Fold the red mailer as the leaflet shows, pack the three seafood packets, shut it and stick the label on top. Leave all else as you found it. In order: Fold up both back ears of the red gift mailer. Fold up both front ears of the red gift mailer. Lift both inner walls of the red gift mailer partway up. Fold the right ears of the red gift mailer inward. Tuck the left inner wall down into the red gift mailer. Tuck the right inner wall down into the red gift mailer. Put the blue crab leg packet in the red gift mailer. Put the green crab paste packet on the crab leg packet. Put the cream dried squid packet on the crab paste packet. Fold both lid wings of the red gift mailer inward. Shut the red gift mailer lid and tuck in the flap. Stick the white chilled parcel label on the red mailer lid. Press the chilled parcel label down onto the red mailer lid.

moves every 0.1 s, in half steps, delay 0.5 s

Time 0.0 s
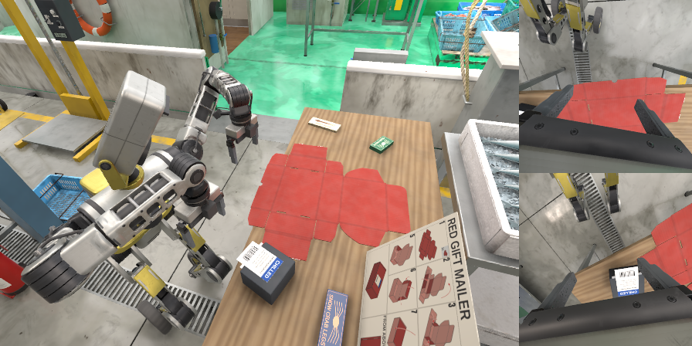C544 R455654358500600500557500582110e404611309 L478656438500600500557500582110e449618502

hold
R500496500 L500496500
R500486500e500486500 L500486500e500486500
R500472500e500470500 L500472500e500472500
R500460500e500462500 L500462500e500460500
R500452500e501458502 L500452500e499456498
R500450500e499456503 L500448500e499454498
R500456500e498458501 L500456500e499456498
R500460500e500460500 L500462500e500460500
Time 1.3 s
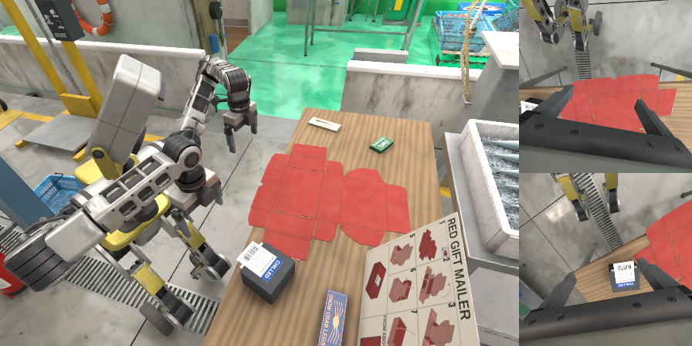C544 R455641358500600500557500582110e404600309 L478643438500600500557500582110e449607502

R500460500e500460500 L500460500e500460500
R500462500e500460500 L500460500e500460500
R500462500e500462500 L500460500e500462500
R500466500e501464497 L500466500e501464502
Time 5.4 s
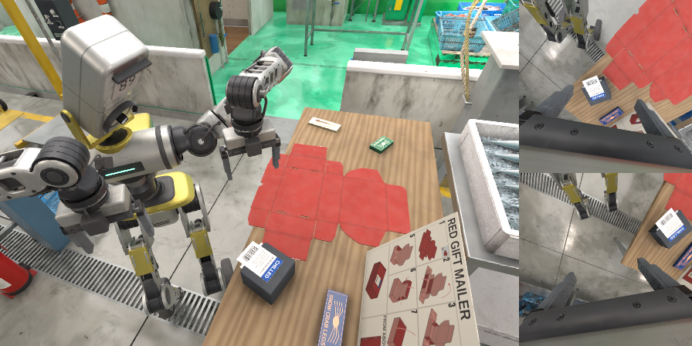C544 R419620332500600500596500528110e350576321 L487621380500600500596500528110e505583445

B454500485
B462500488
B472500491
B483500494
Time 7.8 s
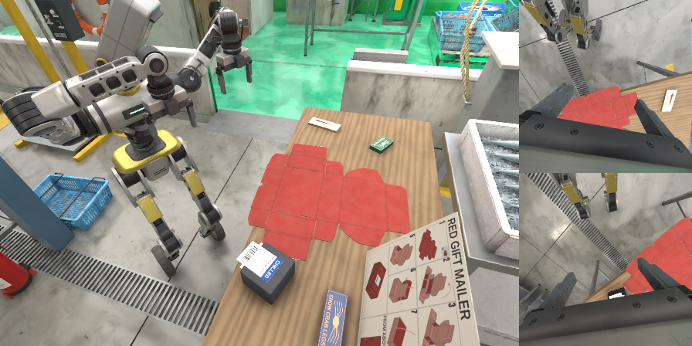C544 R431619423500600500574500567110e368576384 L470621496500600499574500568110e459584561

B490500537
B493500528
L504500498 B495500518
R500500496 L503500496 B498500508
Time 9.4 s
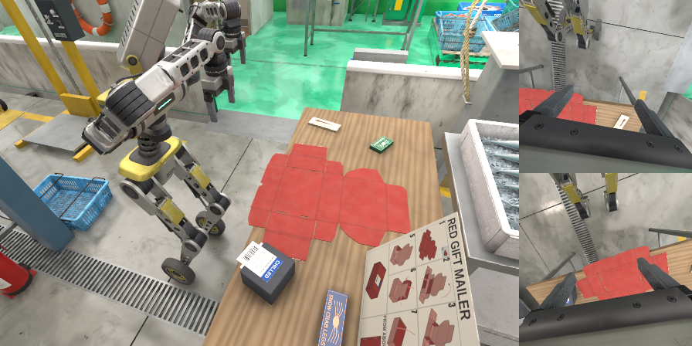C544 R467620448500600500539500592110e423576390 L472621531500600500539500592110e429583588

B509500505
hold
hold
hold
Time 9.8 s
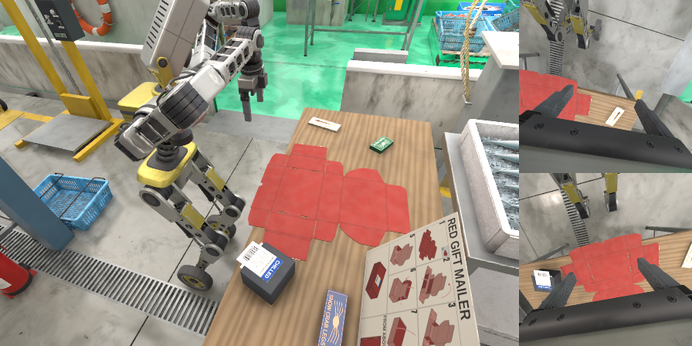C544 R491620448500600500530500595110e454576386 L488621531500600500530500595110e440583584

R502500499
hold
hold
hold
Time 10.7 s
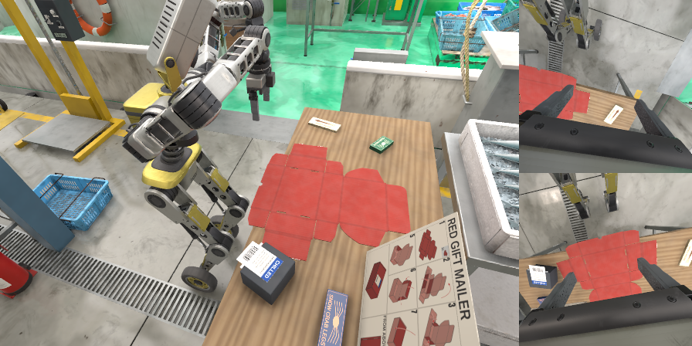C544 R494620448500600500529500596110e461576385 L491621531500600500529500596110e443583583

L535506497490494485500e499514507
L544506497490492481500e499514507
L554504499488490477500e500518509
L563504499484490474500e503522510
L570500499482488471500e504526512
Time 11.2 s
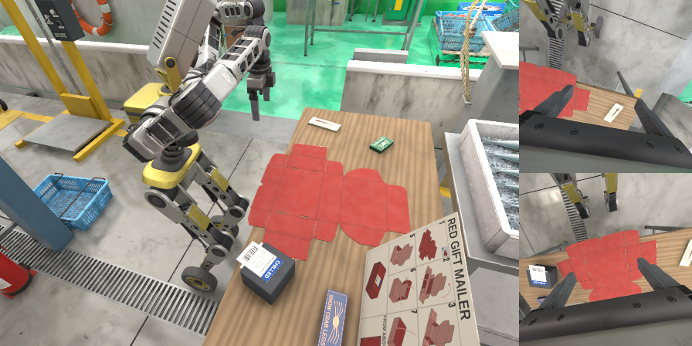C544 R494620448500600500529500596110e461576385 L493621531503600498527501596110e444584583

L577498500483488468500e507528512
L583494499481488465500e508530511
L589488501479490461500
L593484501479490459500
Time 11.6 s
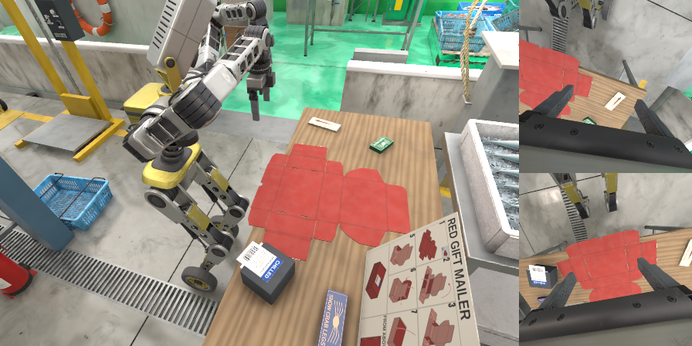C544 R494620448500600500529500596110e461576385 L502622530517598491522506597110e444587585

L594478498479492457500
L593472496479494452500e515536508
L588466492478498450500e516544509
L583460486478502450500e523542506
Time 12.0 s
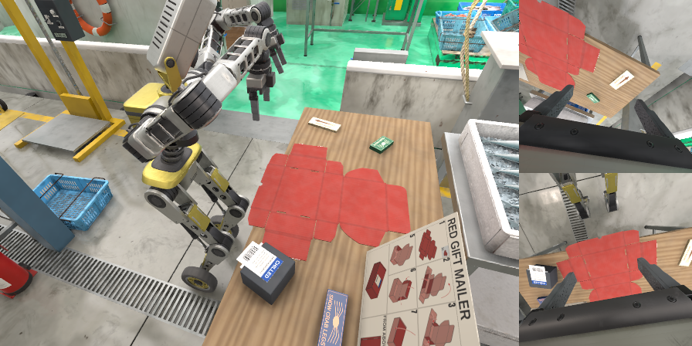C544 R494620448500600500529500596110e461576385 L519622530540589480515515598110e446593587

L576454478480506449500e527540504
L565450468481510447500e530538500
L552448457483516446500e532534497
L536448445487522446500e537534497
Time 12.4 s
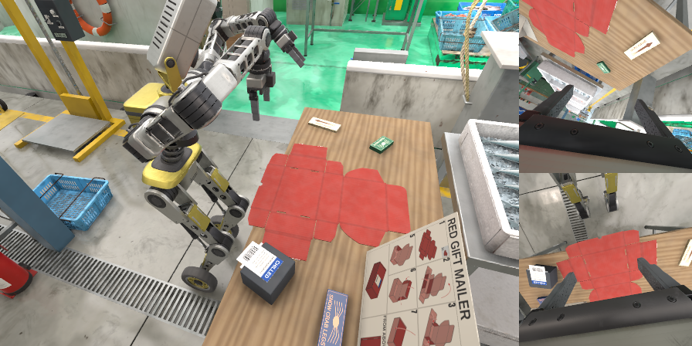C544 R494620448500600500529500596110e461576385 L540617529568567470516526595110e449602590

L521450432491526444500e541534492
L506452422497532443500e545530487
L497462418506534443500e550530483
L492472421515530442500e554526478
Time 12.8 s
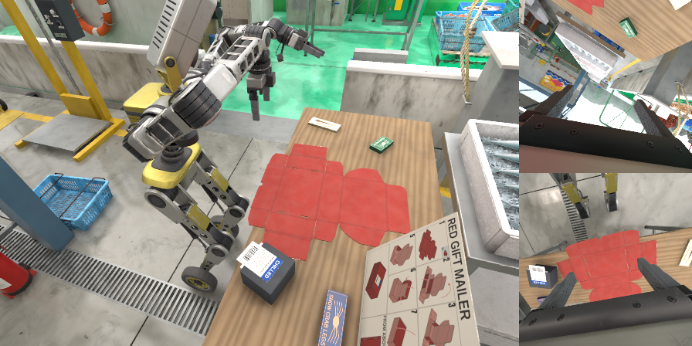C544 R494619448500600500529500596110e461576385 L556608525585532458532532589110e455611590

L490484421522528443500e554520478
L485496420528526442500e554514474
L480514415534526444500e552512470
L477528413537528446500e551510468
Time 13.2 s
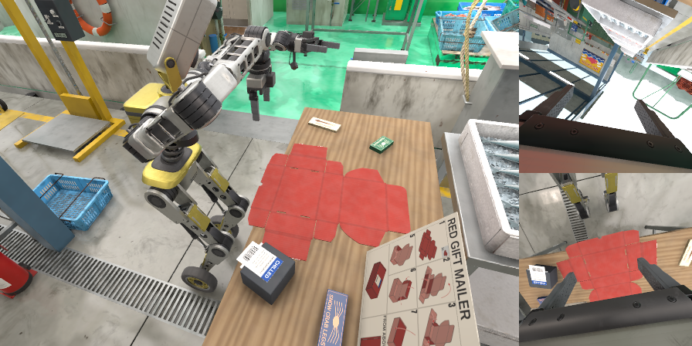C544 R494620448500600500529500596110e461576385 L562597510580493440560518578110e464618588

L471544411541530449500
L467560411544530450500
L465574417545530452500
L468586426548532454500
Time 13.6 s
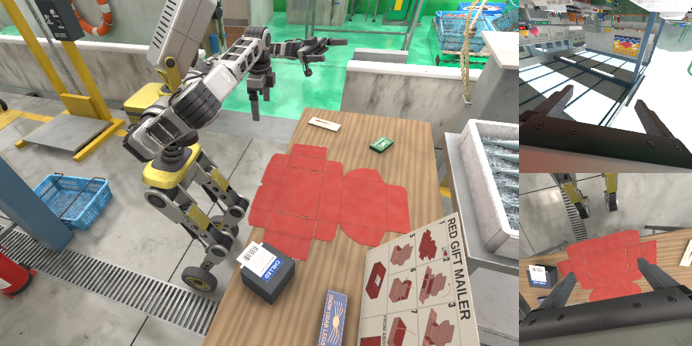C544 R494620448500600500529500596110e461576385 L559593492556473422575477562110e476623583

L471596436552532457500e541494458
L476602450555530458500e540490456
L483606464556530461500e537486455
L492606477556528464500e532484458
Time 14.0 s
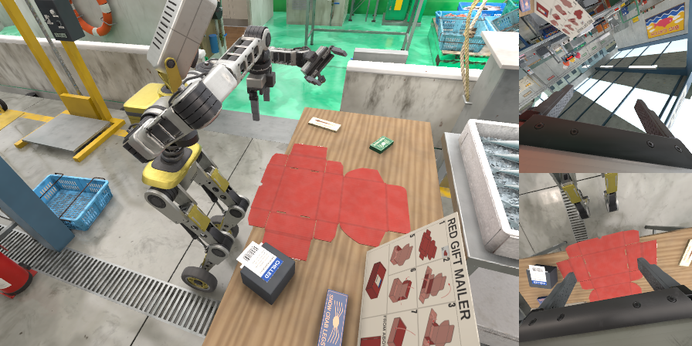C544 R494620448500600500529500596110e461576385 L553603472526483405567433531110e488624575

L500604491556526466500e530486459
L507594505557524467500
L516586517556522468500
L522576525553520472500
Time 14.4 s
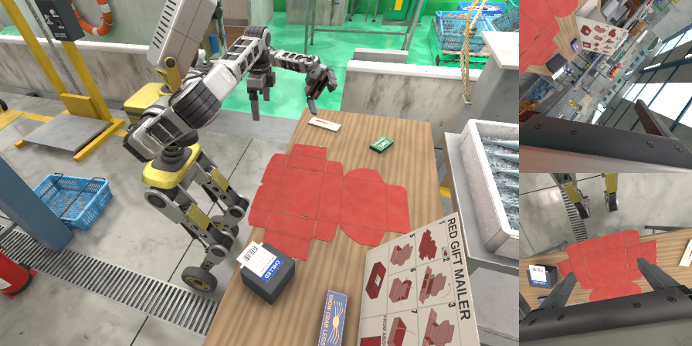C544 R494619448500600500529500596110e461576385 L546623458502516401541410486110e497622565

L528564531551516473500
L533552537550512474500e514486467
L535540540547510477500
L535530540543508479500
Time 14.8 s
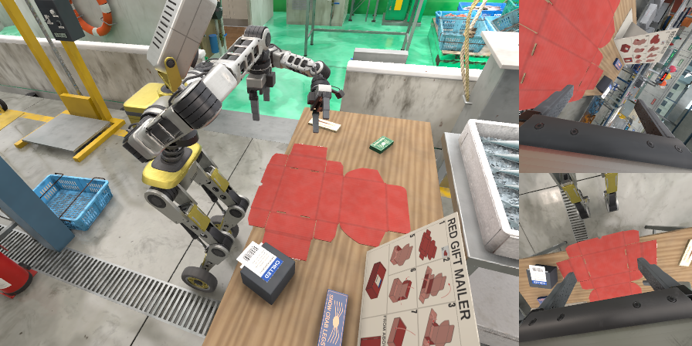C544 R494619448500600500529500596110e461576385 L546646455492557418510419442110e504619556

L534518539539508479500
L532510535535506481500
L530506532530504484500e507492478
L527502529526502489500
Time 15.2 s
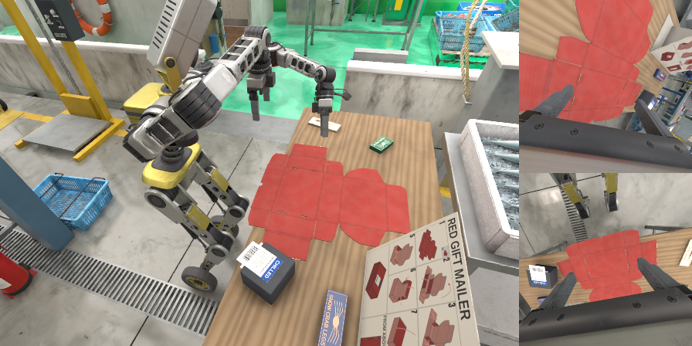C544 R494619448500600500529500596110e461576385 L552661462499585447486448416110e508615548

L519500524522502491500
L517498518518502491500
L511496512510500493500
L506498508505500497500
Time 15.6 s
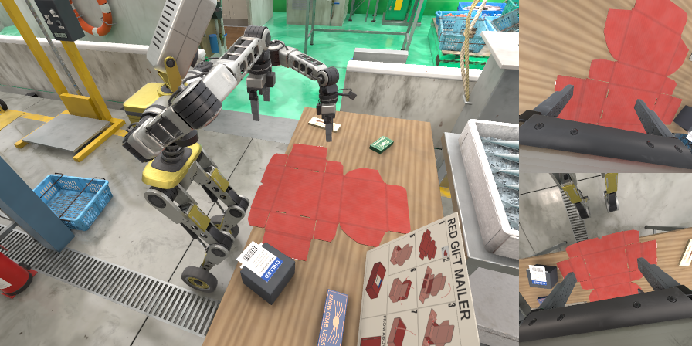C544 R494620448500600500529500596110e461576385 L559665470511596475475478406110e509610541

hold
hold
hold
hold
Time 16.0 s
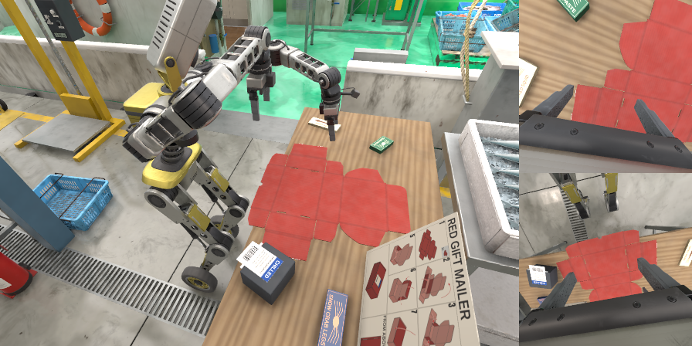C544 R494620448500600500529500596110e461576385 L564665476518598492472497404110e510609538

R516522471499534498460 L500518500500500500460
R531542443500570496460 L500534500500500500460
R539550432502582495460 L499540498502500499460
R538548435502582495460e481508465 L499536498502500499460
R536548436501580493460e481506469 L498524501500500500460
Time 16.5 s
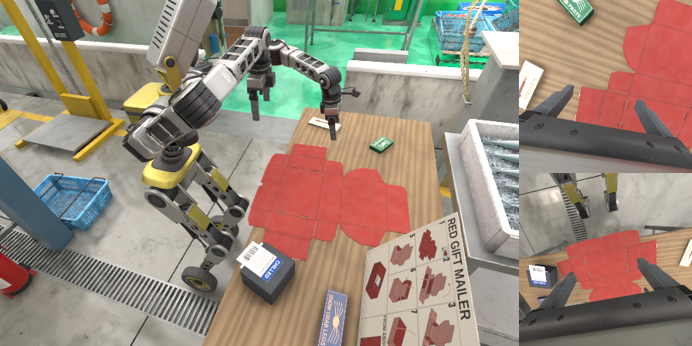C544 R494620448500600500529500596110e461576385 L565665477520598494472500404110e510608537

R536548436501580493470e484508470 L501508502498500501467
R537548433503582494500e488510473
R537548433503582494500
R538548435505580493500
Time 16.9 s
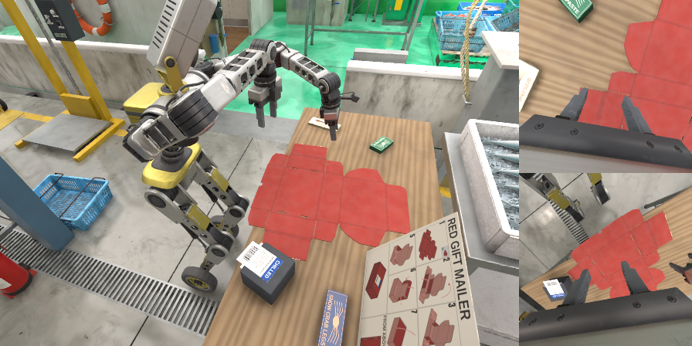C544 R500627438503600500565498576050e459578378 L565671477520598494472500404062e511611537

R538548435505580493500
R535548434505580493500
R536550436507580492500e496514484
R538548435507582492500e498512488
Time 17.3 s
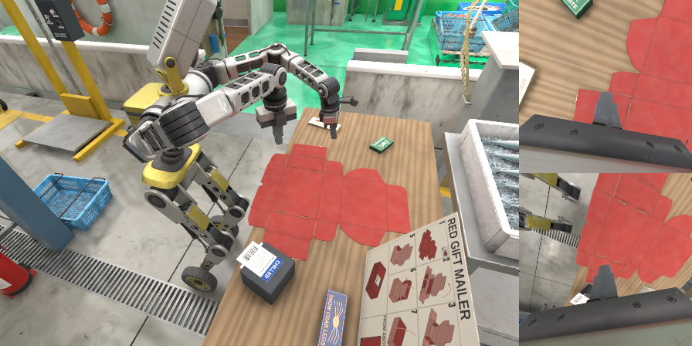C544 R508638424507600498597494523000e455580371 L565674477520598494472500404000e511612537

R538546435509582491500e501516488
R538548435509580491500
R536550436509580491500
R536548436511580490500e506540481
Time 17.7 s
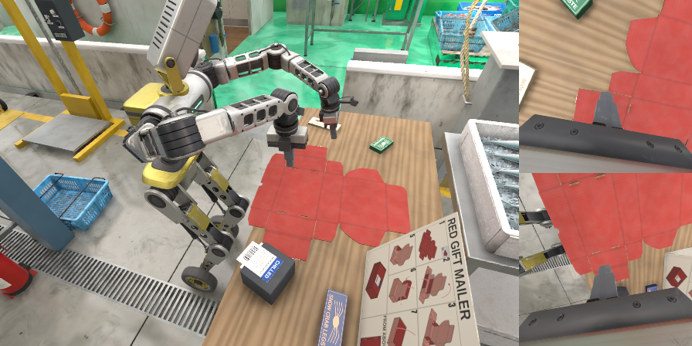C544 R516649409510599497592489462000e454584366 L565674477520598494472500404000e511612537

R536548436512578489500
R534546437513576491500
R534540444511568492500e509540491
R522526464506544494500e504534491
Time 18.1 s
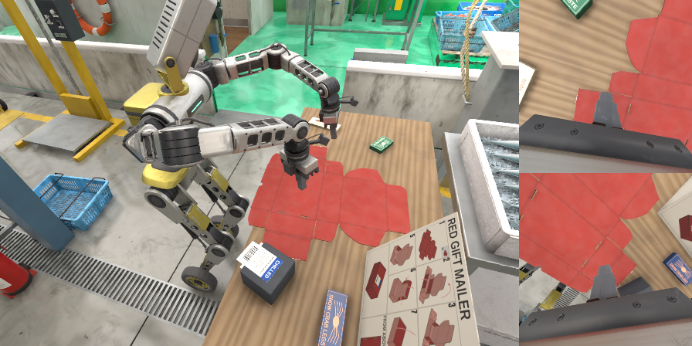C544 R524660394514599496551489415000e454588364 L565674477520598494472500404000e511612537

R508512485503520496500
R503502496
R500500500500500500500
hold
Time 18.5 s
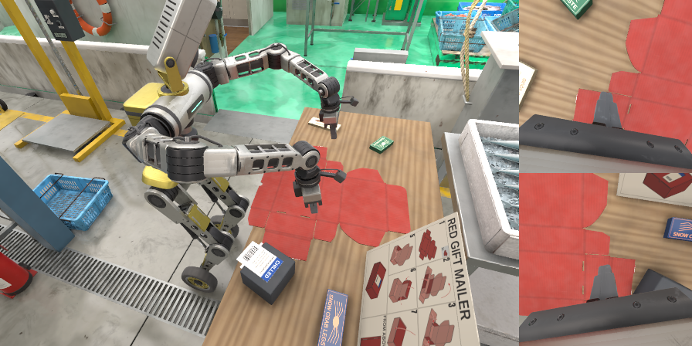C544 R532670380518598495493496400000e456596360 L565674477520598494472500404000e511612537

hold
hold
hold
R483532518503500510500 L473532492502500508500
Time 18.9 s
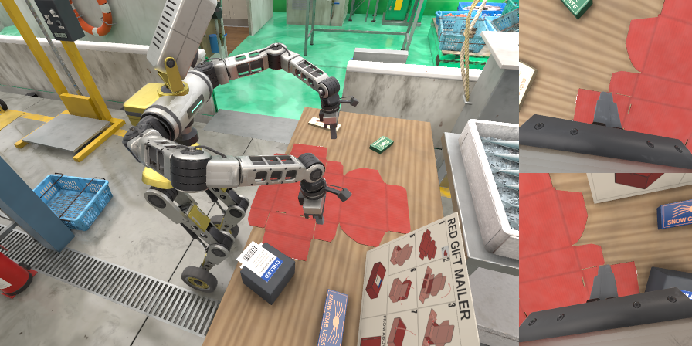C544 R535674375520598494472500404000e457601359 L565674477520598494472500404000e511612537

R463564537506500520500 L449564484505500518500
R457578543505500522500 L441578482508500523500
R458578540507502521500 L443578482507500521500
R467582531504500516500 L457582487504500516500
R481582519503500510500 L473582492503500510500
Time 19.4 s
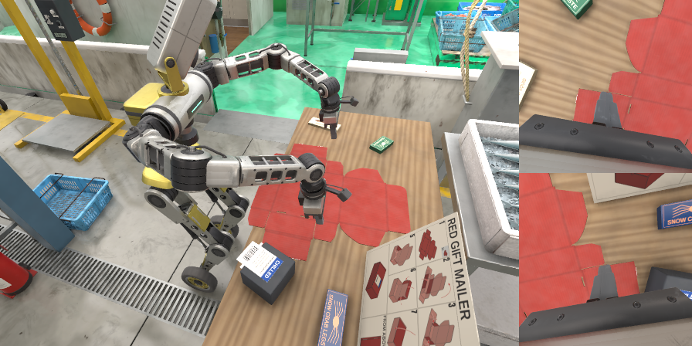C544 R534675375519598495472500404000e457601359 L564675477519598494472500404000e511612537

R493558508 L488558495
R499528503 L498530501
R514510513 L514510513500500500500
R524508524 L526508523
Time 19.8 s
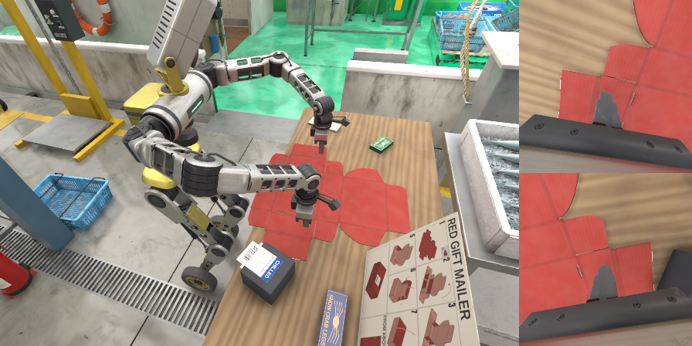C544 R525692384503600499472500404000e461607361 L552692473503600499472500404000e512619533

R522498520 L522498520
R514484506500498500500 L515484512
R528468476500492500500 L537468510500508500500
R548458454500486500500 L566456513500516500500
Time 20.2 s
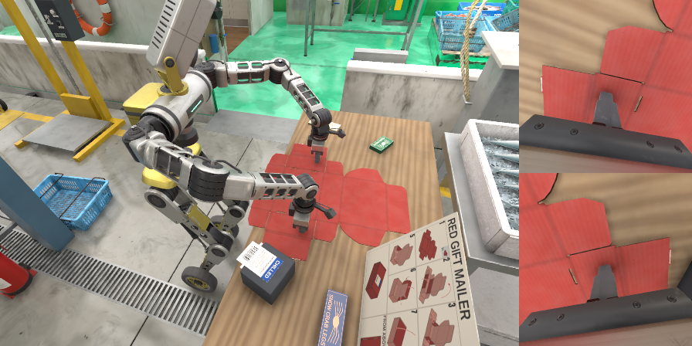C544 R524701386500600500471500404000e464614363 L549701472501600500472500404000e513625530

R558462447500484500500 L578460515500516500500
R553464451500484500500 L571464515499516498500
R531476468500490500500 L544476511
R513490486499496498500 L518490504502504499500
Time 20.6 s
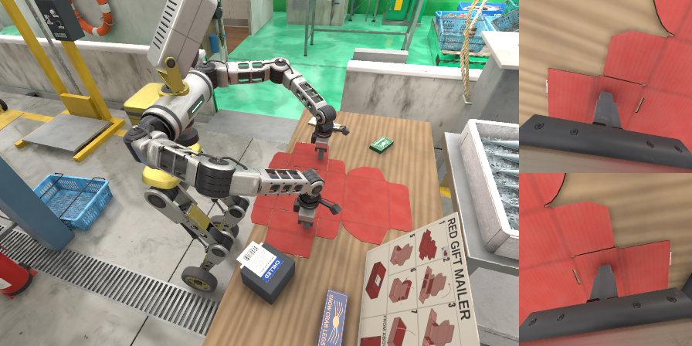C544 R528699388500600500473500404000e466615366 L554699476500600500471500404000e512625531

R504498495499498498500 L505498502
hold
hold
hold
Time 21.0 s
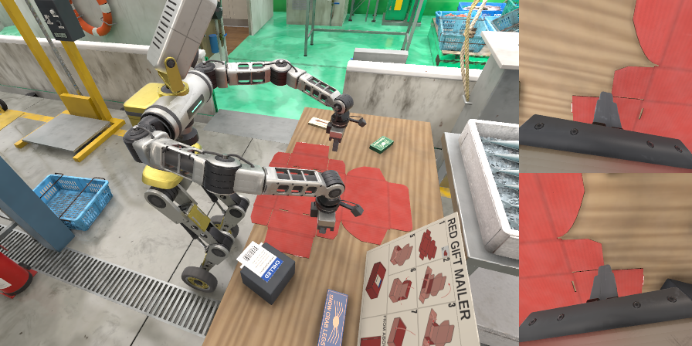C544 R539691377499600500484500401000e470617371 L569691479500600500460500408000e514623524

R497540495 L498542496
R494576492 L494576494
R495568496 L495566496500502500500
R498532501 L499532498
R498510501 L499512498
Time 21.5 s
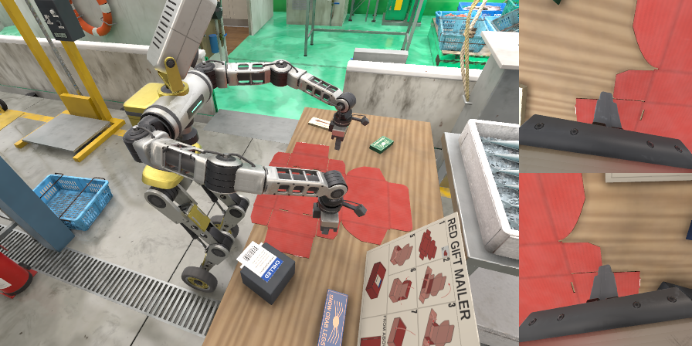C544 R540690376500600500486500401000e471617372 L571690479500600501459501409000e514623521

R498510501
L499510498
hold
hold
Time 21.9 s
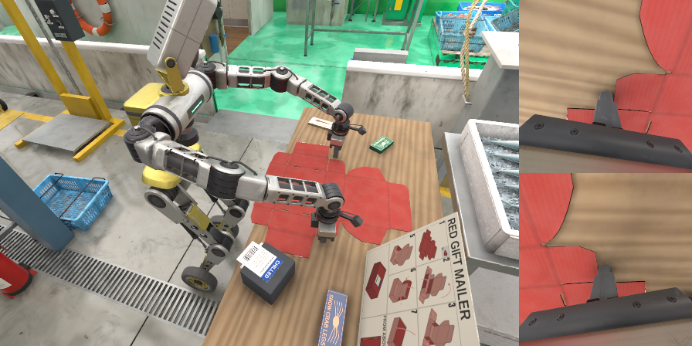C544 R539702375500600500485500401000e471624373 L570702478500600501458501409000e513629519

R501508511 L494506489
R502504517 L492504481
R503500519500500496500 L492500481495500496500
R503496510500500487500e488472477 L497496490493500488500
R503490510498500471500e469456455 L497490490487500475500
R501484511495500457500e453456437 L496482488479500461500
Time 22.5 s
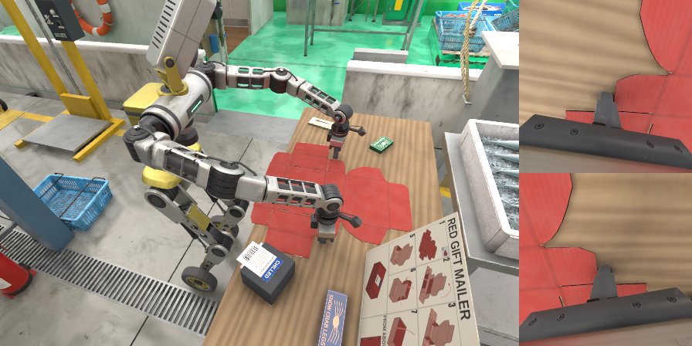C544 R539702375501600500485500401000e471624373 L570702478501600500458501409000e513630519

R501478515500506448500e441468432 L493476486472494456500
R501476520509514448500e439492435 L491476482465486460500
R501474524525530462500 L490474481460468480500
R502474526540546481500 L487476480455454505500e488498533
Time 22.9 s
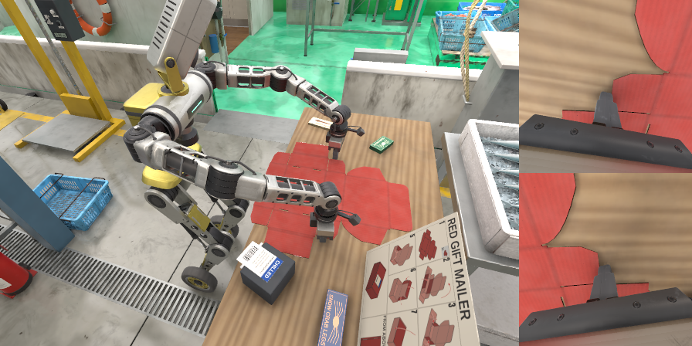C544 R540702376504600498485499401000e470621371 L569702477505600500459502409000e513629522

R505472531546534494500 L488474473456468519500
R510470540546508496500 L486472460459492521500
R515474553532488501500 L483474446475510518500
R520476559513480507500 L483476439493520513500
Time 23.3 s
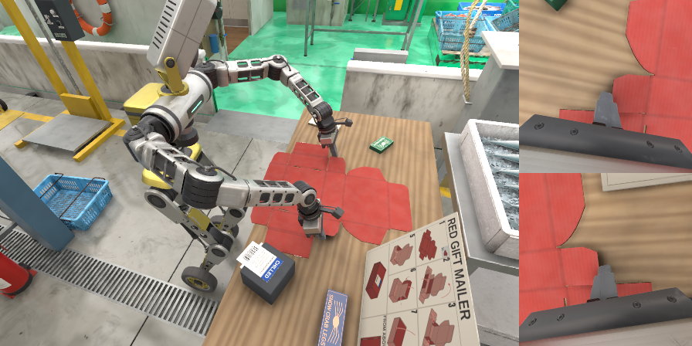C544 R540698377538592494479503402000e458615357 L569698476536592484465497406000e510625541

R521480566500478509500 L483482434503524510500
R521494570497478511500 L481494431509524509500
R520514568497482515500 L481512431512518510500
R518530563496490518500 L484528436513510511500
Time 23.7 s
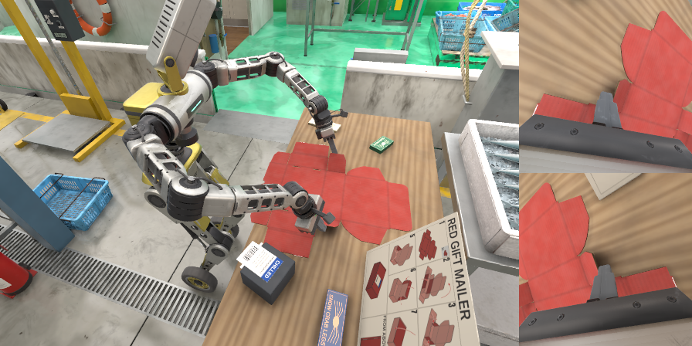C544 R540691382546588513460534415000e452617352 L567691471533587464488466407000e508625547

R515540549492494515500 L485540451515504510500
R510544536489496513500 L488544465517502507500
R506538520487500509500 L494540480516502501500
R503526510489500506500 L497526490511500499500
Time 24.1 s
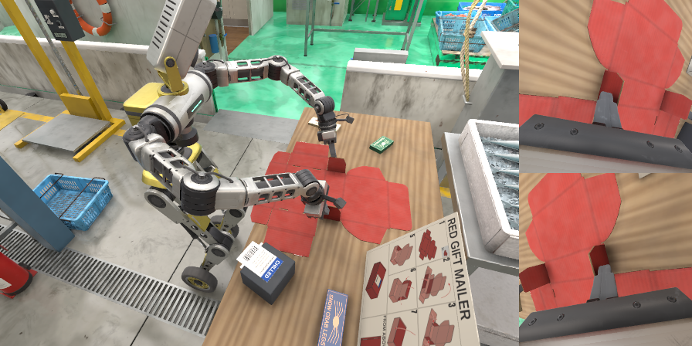C544 R545688396538590523471535411000e460618359 L563688457519590460475465410000e511625537

R499474507502500499500 L494474494498500501500
R492416511513500495500 L486416496488500502500
R461398495504502495500 L470398525495498498500
R427418473489502497500 L453418561508498494500
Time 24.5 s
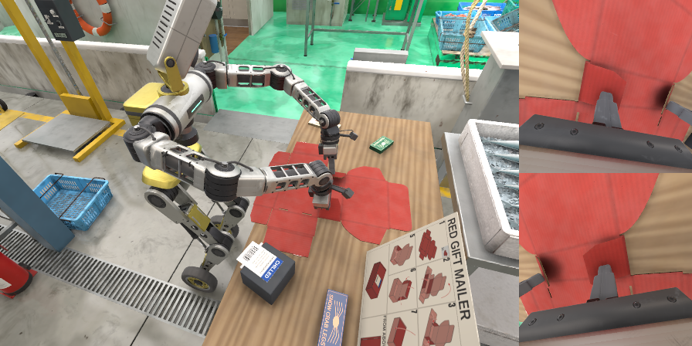C544 R548696407525595520473526407000e470622372 L560696446510595470473474407000e513628520

R415442446479502495500 L455442590515498485500
R415458425475502491500e427438439 L467460608517498477500e473450598
R423472414475502486500e420450443 L479472615514498475500
R431480412476502485500 L489478612511498474500
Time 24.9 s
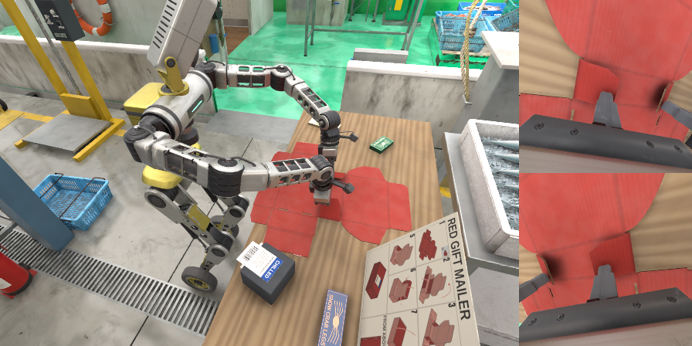C544 R548690410524595520473526407000e470619372 L558690444510595470473474407000e514625520

R455488436483502489500 L495486577509498482500
R480494470 L499494537505498493500
R494500489497502499500 L502502512
L502502504502500499500
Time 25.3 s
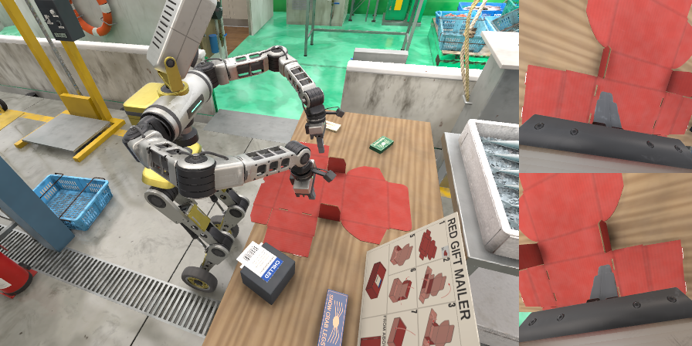C544 R531676399529595507472515405000e456604358 L549676462521595479472485405000e510613540

hold
L500500500500500500500
R497502499 L498502501
R466518504499496512500 L471518513505504509500
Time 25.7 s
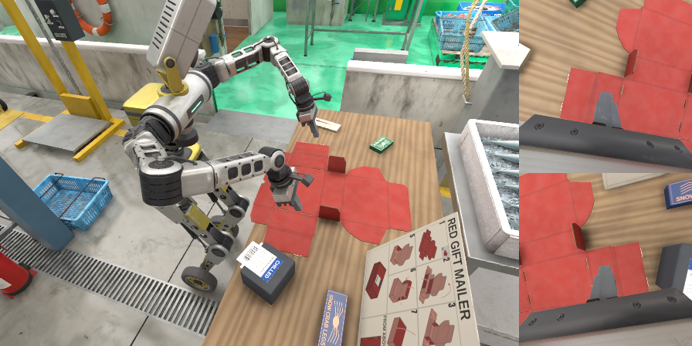C544 R520672386537593495472506404000e443600350 L548672479534593484472494404000e504611554

R427540511500492525500 L435540532511510521500
R407552517502488530500 L416552542515512528500
R403552517503488532500e488510490 L411552542515512528500e490508519
R402552516503490532500 L411552542515512528500
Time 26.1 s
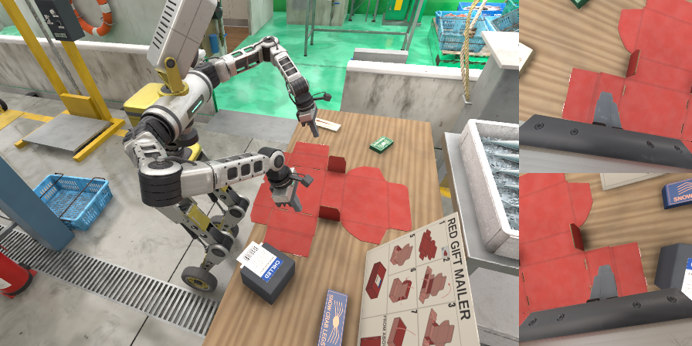C544 R520673386538593494471506404000e443600349 L548673479535593485472495404000e504611554

R406552515502490530500e491532487 L416554542514512527500
R430568512503492523500e499548489 L437568531511510521500
R461584507502494512500e512546498 L465582516507506512500
R483568502501498506500e515536503 L485568506
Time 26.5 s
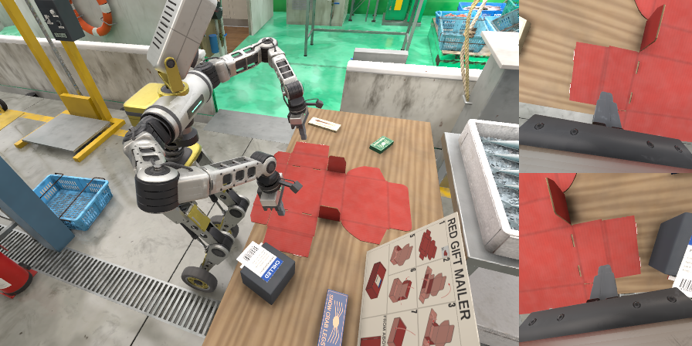C544 R504681389521598497477502403000e441602348 L534681486519598491466498406000e502613558

R496536502e507524501 L496536500
R503512510e508516503 L498514492
R505504518e512512505 L496504484
R506502515500500496500e506508503 L495502482496500497500
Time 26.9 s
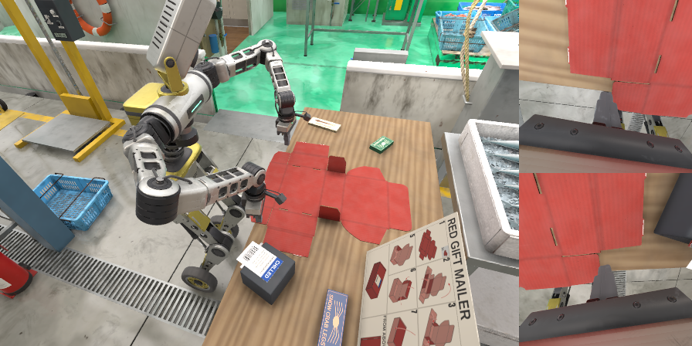C544 R487695392502600500484500401000e440608345 L518695494502600500458500409000e500617561

R503496510501498488500e491506496 L496498488494500492500
R503490510498498471500e476500488 L496490488485502476500
R506484511496500454500e459500479 L496482488479502459500
R504476516501506445500 L494476485471494454500
